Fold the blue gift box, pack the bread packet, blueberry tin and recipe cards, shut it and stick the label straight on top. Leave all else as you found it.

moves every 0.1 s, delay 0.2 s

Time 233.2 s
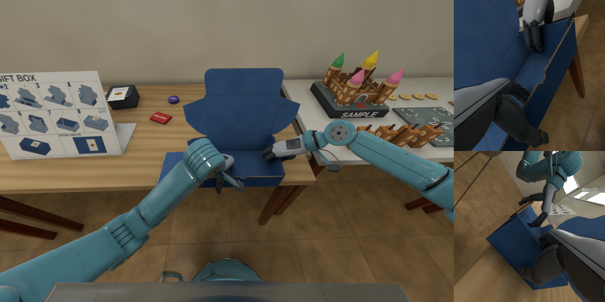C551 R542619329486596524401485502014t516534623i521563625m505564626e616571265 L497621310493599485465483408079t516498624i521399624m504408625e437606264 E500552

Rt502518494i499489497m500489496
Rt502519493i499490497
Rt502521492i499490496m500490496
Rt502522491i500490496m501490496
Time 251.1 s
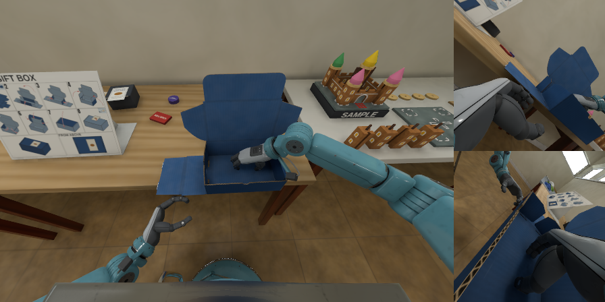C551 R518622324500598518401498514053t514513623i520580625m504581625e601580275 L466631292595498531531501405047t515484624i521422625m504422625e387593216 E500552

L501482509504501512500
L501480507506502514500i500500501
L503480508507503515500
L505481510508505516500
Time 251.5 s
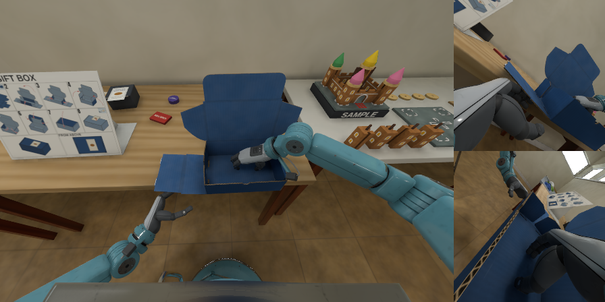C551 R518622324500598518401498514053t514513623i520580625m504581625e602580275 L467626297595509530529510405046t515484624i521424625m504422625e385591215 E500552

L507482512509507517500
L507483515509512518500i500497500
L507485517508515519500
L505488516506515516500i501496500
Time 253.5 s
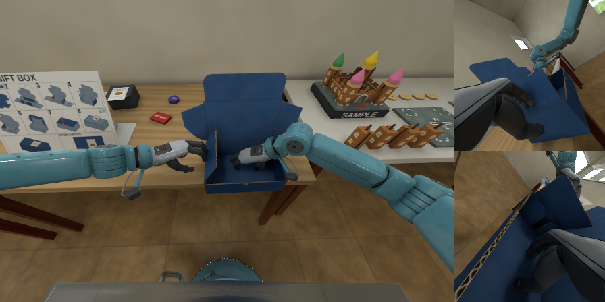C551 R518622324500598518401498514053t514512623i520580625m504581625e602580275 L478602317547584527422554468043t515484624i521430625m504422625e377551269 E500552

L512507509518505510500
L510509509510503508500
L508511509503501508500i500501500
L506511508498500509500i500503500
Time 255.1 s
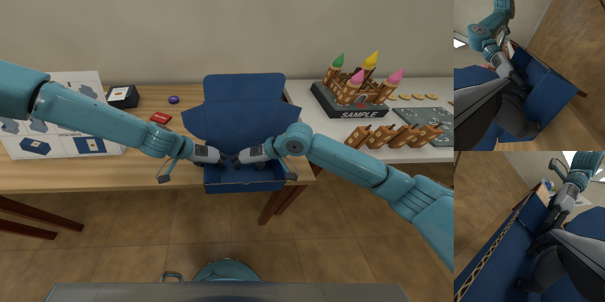C551 R518623324500598518401498514053t514513623i520580625m504581625e601580275 L485617323498596529400501491038t515477623i521422625m504426624e412521296 E500552

L498506501497500502500t500497500i500503500m500503500
L497505501t500497500m500503500
L497503500499500499500m500503500
Lt500497500i500503500m500504500
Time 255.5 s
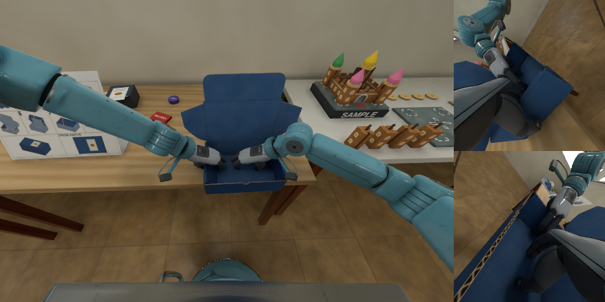C551 R518623324500598518401498514053t514513623i520580625m504581625e601580275 L484619323495597525400497491033t515474623i521425625m504428624e415519297 E500552

L500502501t500496500i500504500
Lt500495499i500505499m500506499
Lt500494499i500505499m500506499
L500501502t500493498i500506499m500507499
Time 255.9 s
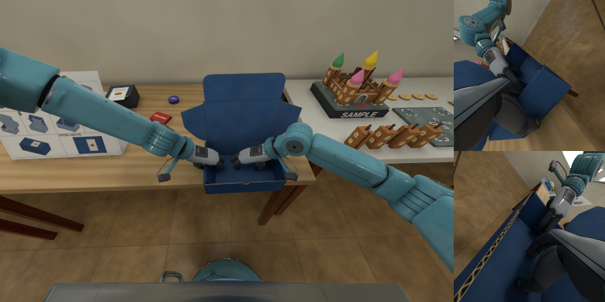C551 R518623324500598518401497514053t514513623i520581625m504581625e601580275 L483620323496597525400498491027t516471624i521428625m504430625e414520297 E500552

Lt501492498
Lt501490498i500506499m501507499
Lt501489497i500507498
Lt501488496i500508498m500508498
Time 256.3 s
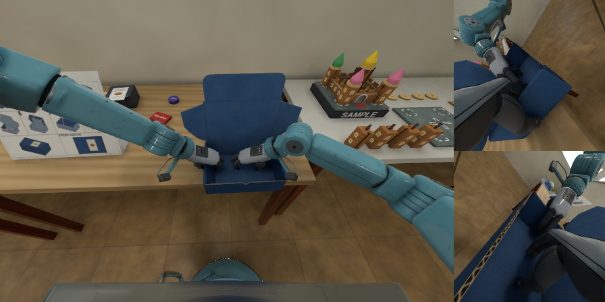C551 R518623324500598518401498514053t514513623i520580625m504581625e601580275 L484620323496597525400498491025t516470624i521430625m504431625e415520297 E500552

Lt501486496i500508498m500509498
Lt501486496i500508499
L500501500t501485495i500509498
L500501500499500500500t501483495
L499501500499500497500t501482494i500510497m500509497
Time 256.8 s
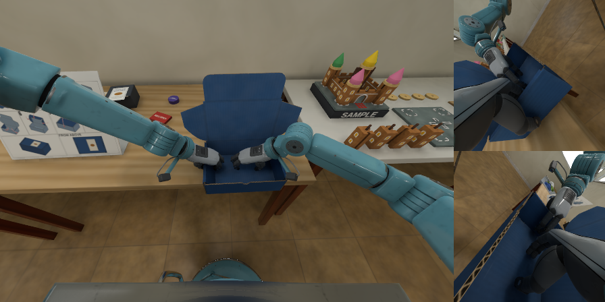C551 R518623324500598518401497514053t514513623i520580625m504581625e601580275 L484619323496597525400498491023t516470624i521432625m504432626e414520297 E500552

L498500500500500495500t501481494
L497499500500500493500t502481493i500511497m501510496
L497499500500500493500t502481493m501511496
L498498500500500493500t502480493i499513497m501513496
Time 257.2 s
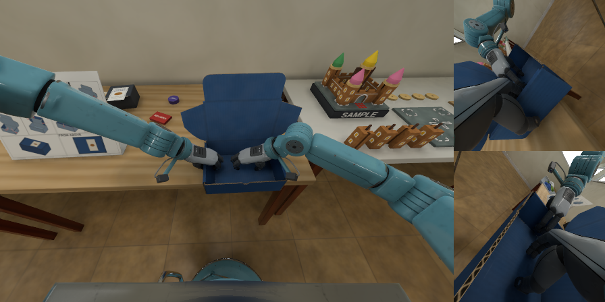C551 R518622324500598518401498514053t514513623i520580625m504581625e601580275 L483619323502597525400504492021t515468623i521432625m504432626e409524295 E500552

L498497500500500493500t502480493i499513496
L499496500500500493500t502480492i499513496m500513495
L499496500501500494500t503479492i500513496m500513495
L500496500501500496500t503478491
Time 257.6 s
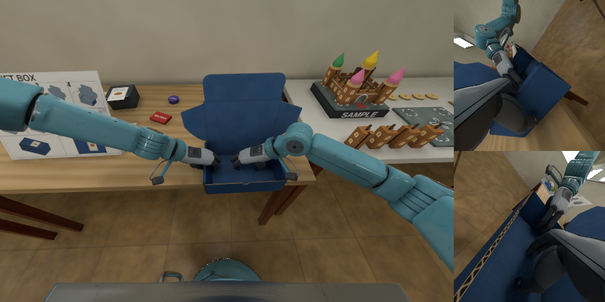C551 R518622324500598518401498514053t514513623i520580625m504581625e602580275 L482619323511596525401513491012t515464622i521437624m504436625e402529293 E500552

Lt503478491i500511497m501511496
L503495500500501498500t503477490i499509497m501510496
Li499510497m501511496
Lt503475488
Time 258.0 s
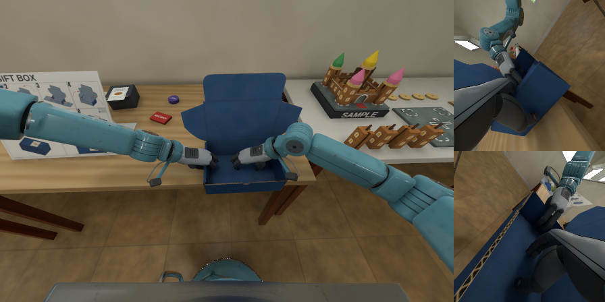C551 R518622324500598518401498514053t514513623i520580625m504581625e602580275 L482619323514596526402516491005t516461622i521442623m504441624e399532291 E500552

Li500511496m500512495
Lt504474488
L502496501501500500500t503479491i500508497m500511495
L502496502504500501500t503482493i499505498m500509496
L503496503507499503500t502485495i499503499m500508496
L502495505511498505500t502487496i500502500m500508497
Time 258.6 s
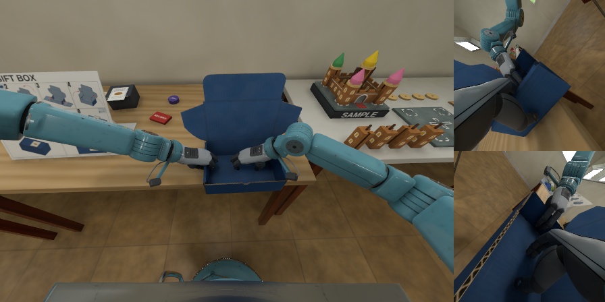C551 R518623324500598518401498514053t514513623i520580625m504581625e602580275 L482619323513595527402516492005t516462623i521443624m504442625e398532291 E500552

L502494507514498507500t501488496i500501500m501507497
L502494508515498508500i500501500
L501496508514498507500i500500499
L501497508513498506500t499489496
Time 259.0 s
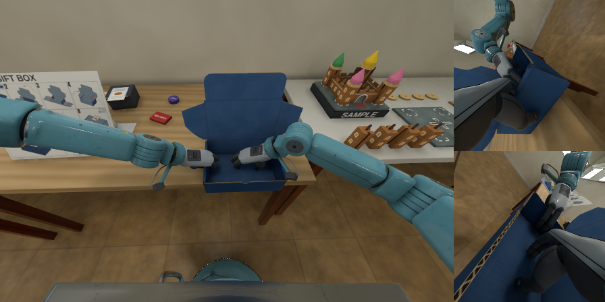C551 R518623324501598519401498515053t514513623i519581625m504581625e602580275 L482618325504590544401508492006t518462624i521442624m505441626e397536291 E500552

L500498505511499504500t498490496
L500502504508499503500i500501500
L500507503505499501500
L500510503504499501500
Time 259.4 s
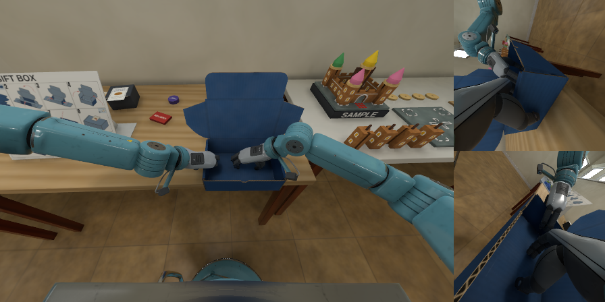C551 R518623324500598519401497515053t513513623i519581625m504581625e601580275 L482617327498582557400503491006t518461623i521441624m505440626e397540291 E500552

L499513503503500500500t498492497
L499514503502500500500i500500501
R503517498 L499514503i500499500
L499511503500499501500t502491498i500503499
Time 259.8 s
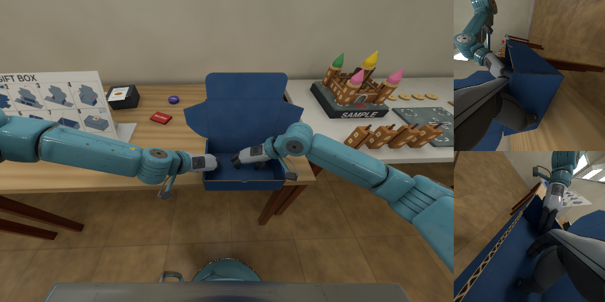C551 R518623325500598519401497515053t512513623i519581625m504581625e601580275 L482619327498579561400504491006t515462623i521441624m505442625e397544291 E500552

hold
hold
Lt504490497m500506498
hold
hold
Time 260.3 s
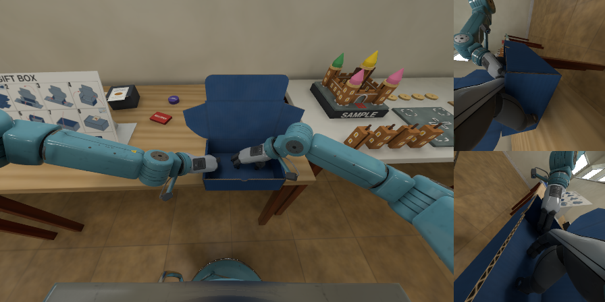C551 R518623325500598519401497515053t512513623i519581625m504581625e602580275 L482620328497578562400504491005t514463624i521443624m505442625e397546291 E500552

R503510498 Lt504487495i499503499
R503502498t503499501 L498508502t505479491i499508497m500509496
R503487500499500500500t503498501i502500500m500501500 L498506501t506477490i499509496m500510496
R503470502500502500500t502496501i502501500m500502500 L499505501t506477490i500509496
R504455506502507502500t501497500i501503500m500503500 L499503501500500500500
R508451508503512504500 L499502501t506477490
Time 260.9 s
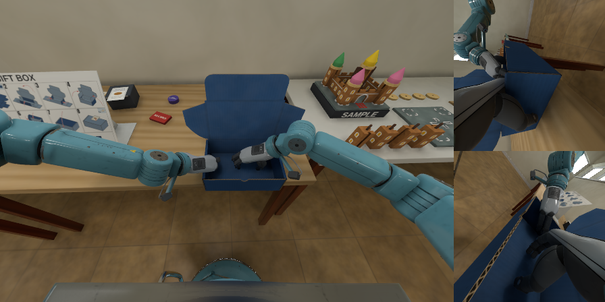C551 R519617324501598518401498516055t515512624i521582625m504582625e603578275 L482620327497579562400503491004t514462623i520443623m504442625e397545290 E500552

R516454509505517506500 L500500500m500511495
R525459507506519507500t500499500 L500499500
R534467502507520508500 L500498504500499500500e504497502
R539475498508519509500 L500498509e503497502
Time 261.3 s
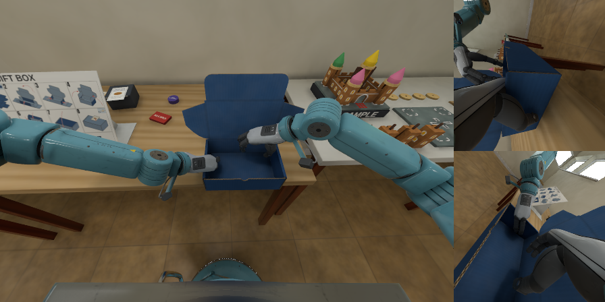C551 R526597327498597525408489537059t515510624i521584625m504584625e609572273 L482620327497579562400503491004t515462623i521443623m503442625e397545290 E500552

R534483496507515508500 L500499515500498499500e505498503
R524489497505510505500 L500501520500497499500e507499504
R511495499503505502500 L499503524500497499500e508499505
L499502525500497500500
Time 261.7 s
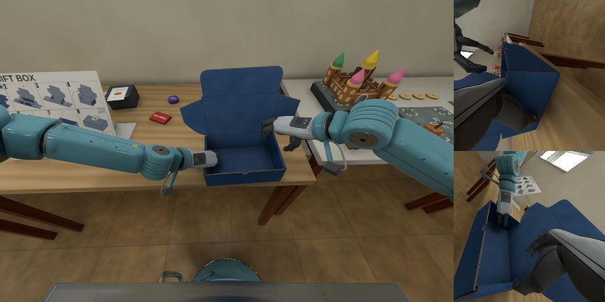C551 R539589326494594535420475554060t515509624i521584625m504584625e621567260 L482619333495578562401503488004t515462623i521443623m503443625e399543292 E500552

R500501501 L499501523500497500500
L499499522501497499500
L500500517500497499500
L500501512500498500500t504482493i499507498m501507497
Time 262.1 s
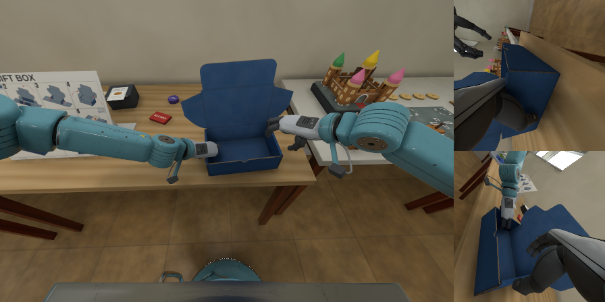C551 R540588326495593536421474555060t515509624i521584625m504584625e621567259 L481619343493578562401503484004t515462623i521443623m503443625e402543293 E500552

L500500506t501494498i500502499m500503499
Lt500501500i500499500m500499500
Lt500501500m500499500
Lt501501500i500498500m500498500
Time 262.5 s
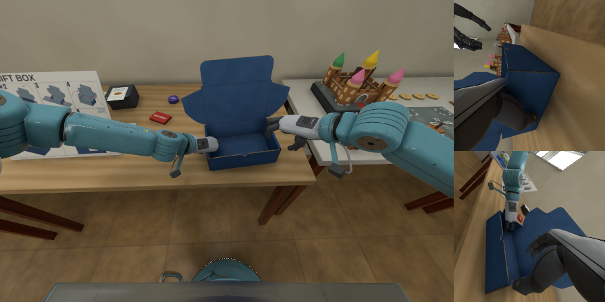C551 R540588326495593536420474555060t515509624i521584625m504584625e621567259 L481619346491578561402503482007t514464624i521443624m503442625e404542294 E500552

Lt500501500i500497500m500498500
Lt500506500i500493501m500493500
Lt500514500i500486501m500488500
Lt500516500i500486501m501487500
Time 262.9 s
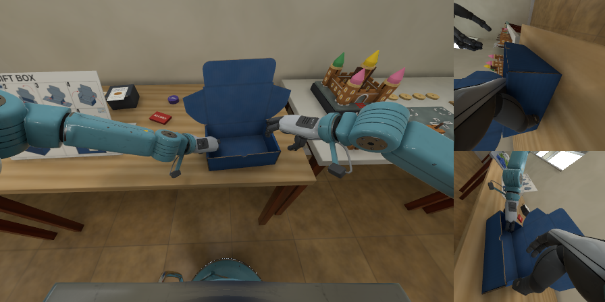C551 R540589326495593536420474555060t515509624i521584625m504584625e621567259 L481619346491578562402503482013t515466624i521439624m503439625e404542294 E500552

Lt500511500
Li500497500
hold
L500500500
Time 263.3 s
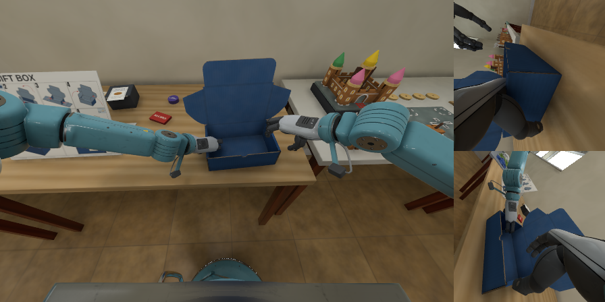C551 R540589326495593536420474555060t515509624i521584625m504584625e621567259 L481619346491578562402503482040t515480624i521426625m504426625e404542294 E500552

L500495499
L500489497
L501480495
L501473493
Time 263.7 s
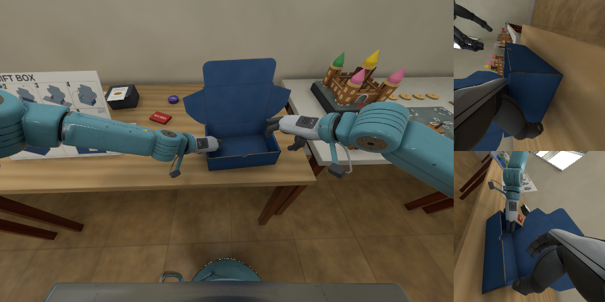C551 R540589326495593536420474555060t515509624i521584625m504584625e621567259 L481617345491578562402503482040t515481624i521426625m504426625e403541294 E500552

L501469492
L500468491e496471495
L497466490e494467492
L494465490
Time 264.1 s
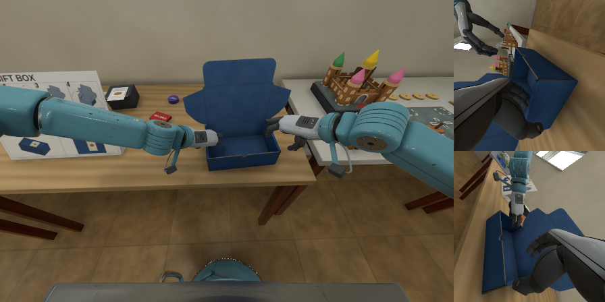C551 R540589326495593536420474555060t515509624i521584625m504584625e621567259 L482605342492578562402504482040t515481624i521426625m504426625e401531293 E500552

L494471492
L495479495
L497489497
hold
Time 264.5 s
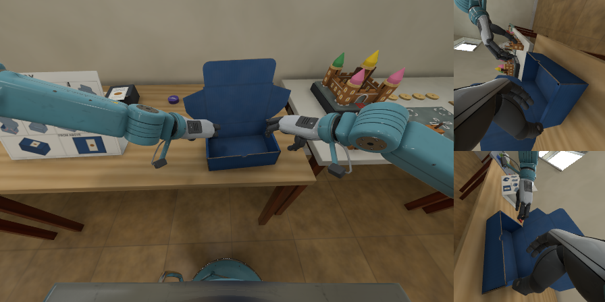C551 R540589326495593536420474555060t515509624i521584625m504584625e621567259 L479593339492578562402503482040t515481624i521426625m504426625e399520289 E500552

hold
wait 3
R501499499 L500500499
hold
hold
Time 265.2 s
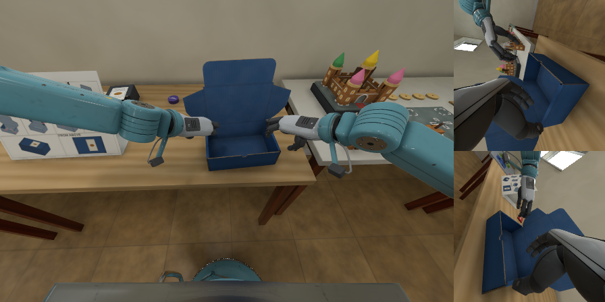C551 R540589326495593536420474555060t515509624i521584625m504584625e621567259 L479592338491578562402503482040t515481624i521426625m504426625e398519288 E500552

hold
L501497500499497500500t501503500i500496500m500496500
L501493499498493499500t501509500i500490500m500491500
L502487497497487499500t500514500i500485500m500486500
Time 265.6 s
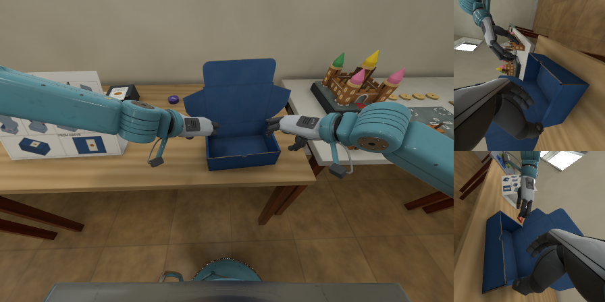C551 R540588326495593536420474555060t515509624i521584625m504584625e622567259 L479592338491579561402503481041t515481624i521426625m504425625e399519288 E500552

L502483496496482498500t500517500i500483500m500483500
L503478496495477498500t500518500i500483500m500482500e518479503
L502475496494473497500
L503473497494472496500i500494500
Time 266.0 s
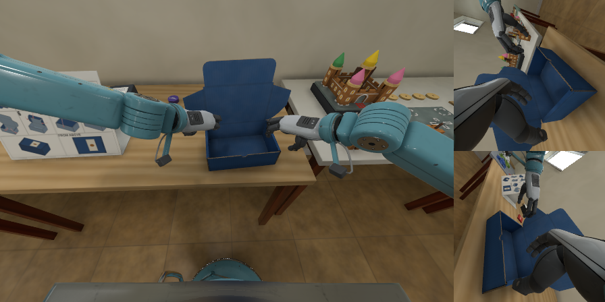C551 R540588326495593536420474555060t515509624i521584625m504584625e622567259 L479585337479582553410504457078t515499624i521406625m504406625e403514289 E500552

L502473497494471496500
L501473498494471495500e523480500
L501473499495472495500e523479498
L501473500496472494500
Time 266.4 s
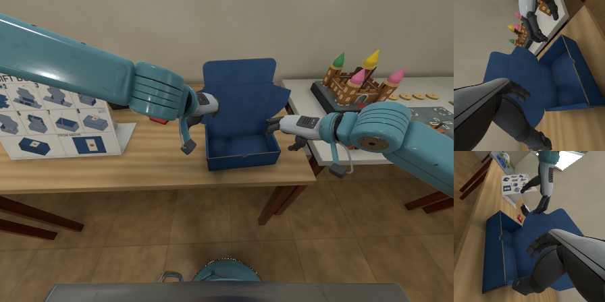C551 R540588326495593536420474555060t515509624i521584625m504584625e622567259 L480574335466588533435504424092t515506624i521400625m504400625e412505289 E500552

L500473500497472494500
L500473501497472493500
L500472503498472493500
L499473504499472493500e518487496
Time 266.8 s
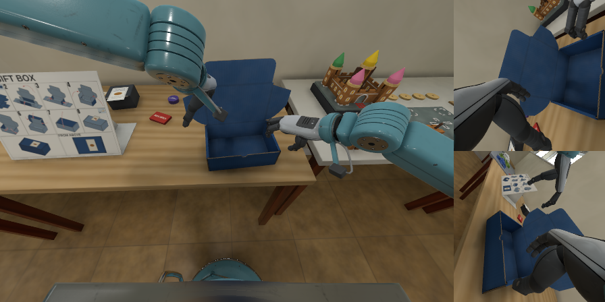C551 R540589326495593536420474555060t515509624i521584625m504584625e622567259 L480563334465593514471503404092t515506624i521400625m504400625e420499289 E500552

L498473505500472493500
L498473505500472493500
L499473506501472493500
L499473507502472494500
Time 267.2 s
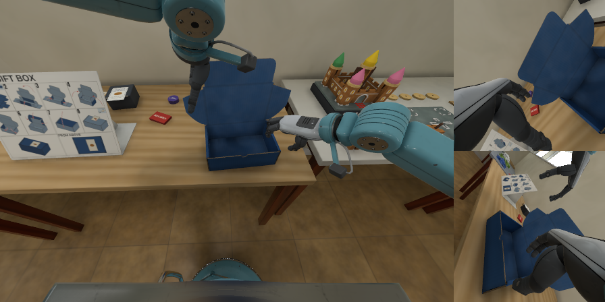C551 R540588326495593536420474555060t515509624i521584625m504584625e622567259 L479553335471596501506503400092t515506624i521400625m504400625e425495287 E500552

L498474507502473494500
L498476506502475494500
L499480505503479495500e516493496
L499486504503485497500
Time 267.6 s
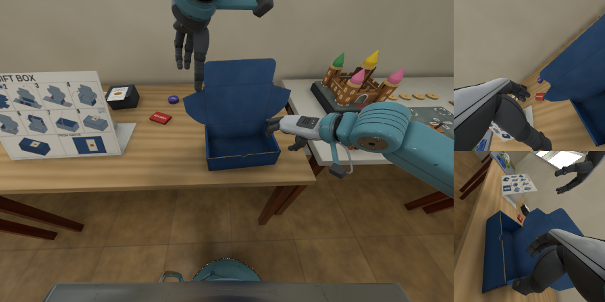C551 R540588326495593536420474555060t515509624i521584625m504584625e622567259 L479541337483598493549502413092t515506624i521400625m504400625e434492286 E500552

L500491503502490498500
L499496502
L500498501500498500500
hold
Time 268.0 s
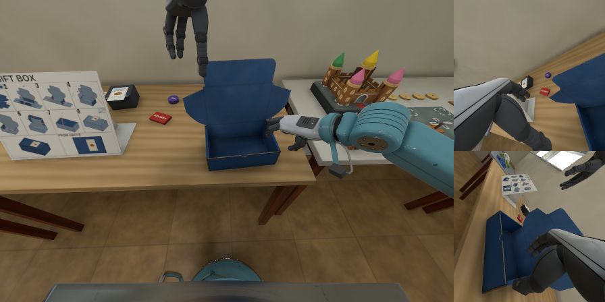C551 R540589326495593536420474555060t515509624i521584625m504584625e622567259 L479537339488599493563502422092t515506624i521400625m504400625e437491285 E500552

L500500500
hold
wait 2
B500503499
B499507496
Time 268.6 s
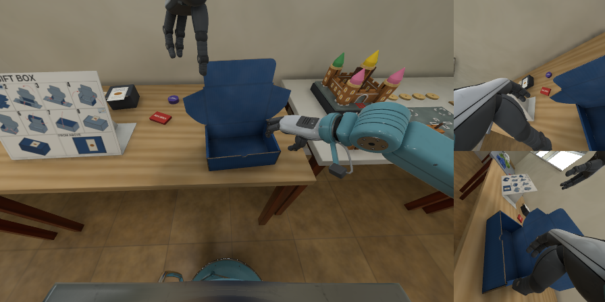C551 R540589326495593536420474555060t515509624i521584625m504584625e622567259 L479537339488599493563502422092t515506624i521400625m504400625e438491286 E500552

B499513493
B498518491
B498523489
B497528486
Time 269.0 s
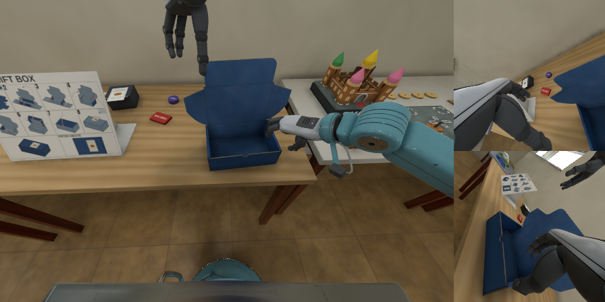C551 R540589326494593536420474555060t515509624i521584625m504584625e621567259 L479537339488599493563502422092t515506624i521400625m504400625e437491286 E500552

B497533484
B497538481
B497543479
B496547477
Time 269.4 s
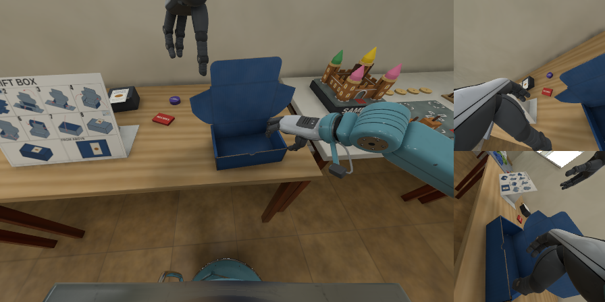C551 R540589326494593536420474555060t515509624i521584625m504584625e620567258 L479537339488599493563503422092t515506624i521400625m504400625e436491286 E500552

B496550475
B496554473
B496558471
B495561470
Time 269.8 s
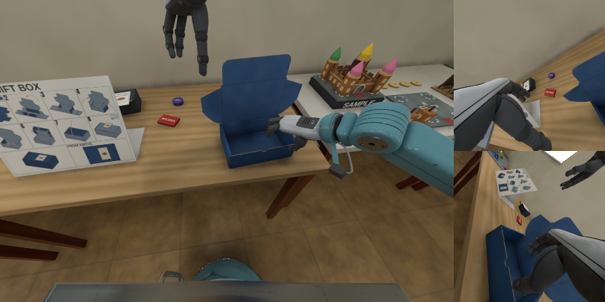C551 R540588326494593536420474555060t515509624i521584625m504584625e619567257 L479537339488599493563503422092t515506624i521400625m504400625e435491286 E500552

B495564469
B495566467
B496568466
B495570465
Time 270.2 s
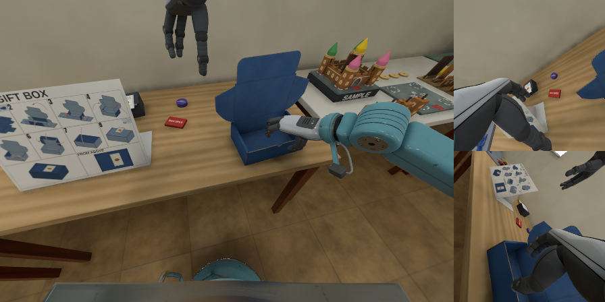C551 R540588326494593536420474555060t515509624i521584625m504584625e619567257 L479537339488599493563503422092t515506624i521400625m504400625e435491286 E500552

B495572464
B495573464
B495574464
B495574463
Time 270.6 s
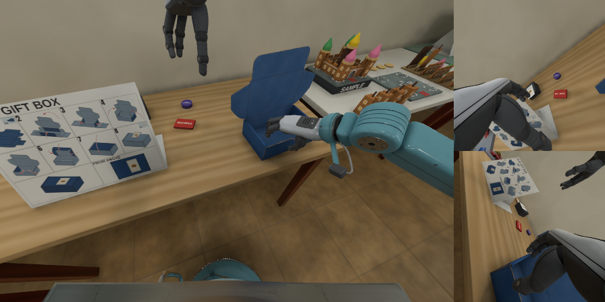C551 R540588326494593536420474555060t515509624i521584625m504584625e618567257 L479537339488599493563503422092t515506624i521400625m504400625e435491286 E500552

B495574463
B495574463
B495573464
B495572465
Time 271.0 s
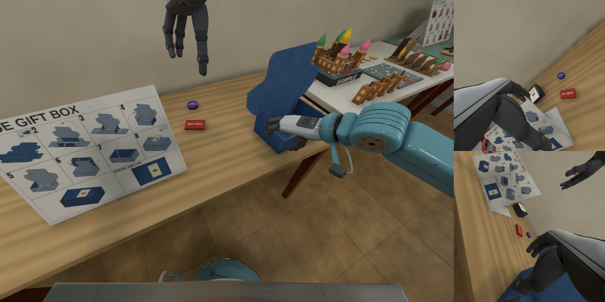C551 R540588326494593536420474555060t515509624i521584625m504584625e618567257 L479537339488599493563502422092t515506624i521400625m504400625e435491286 E500552

B495570465
B495568466
B495566467
B496564469
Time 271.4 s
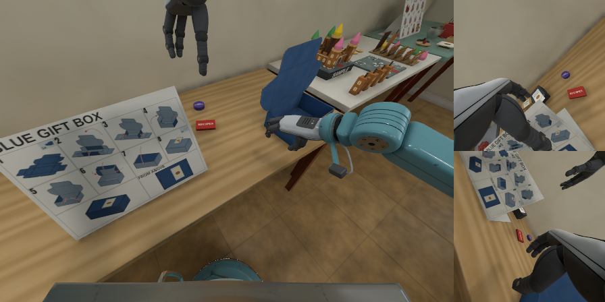C551 R540588326495593536420474555060t515509624i521584625m504584625e619567257 L479537339488599493563502422092t515506624i521400625m504400625e435491286 E500552

B496561470
B496557472
B496553473
B496550475
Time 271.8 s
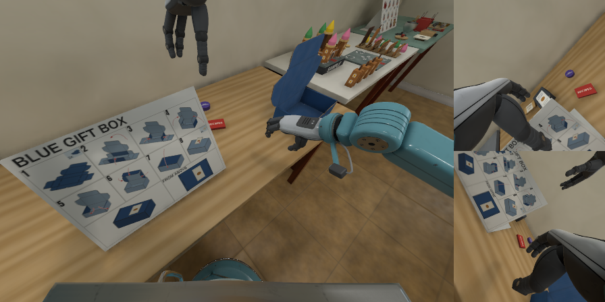C551 R540588326495593536420474555060t515509624i521584625m504584625e619567257 L479537339488599493563502422092t515506624i521400625m504400625e436491286 E500552

B496546477
B496542479
B497537482
B497532484
